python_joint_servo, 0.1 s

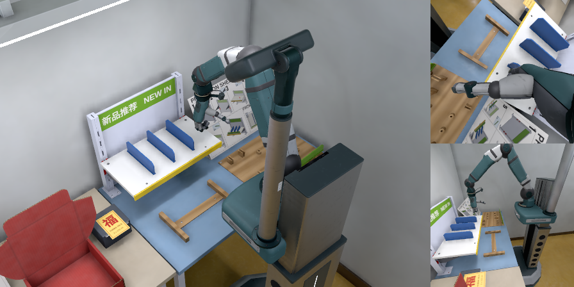R joints 4 26 106 48 -88, 512 -63 267, -5 -60 -80, 8 79 -60, 47, tips 88 -1 101, 23 61 91, 5 62 96. Torso joints 706. Base. Camera -626 809 1466, 58 -45 -68, -62 -79 0
arm.servo_j([0.067, 0.455, 1.851, 0.832, -1.543])
arm.gripper.move(0.047)
arm.move_thumb(0.088, -0.001, 0.101)
arm.move_index(0.023, 0.061, 0.091)
arm.move_middle(0.005, 0.062, 0.096)
torso.move(0.706)
base.move(0.000, 0.000, 0.000)

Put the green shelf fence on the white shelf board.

arm.servo_j([0.180, 0.390, 1.990, 0.758, -1.497])
arm.gripper.move(0.052)
arm.move_thumb(0.075, -0.005, 0.110)
arm.move_index(0.023, 0.060, 0.092)
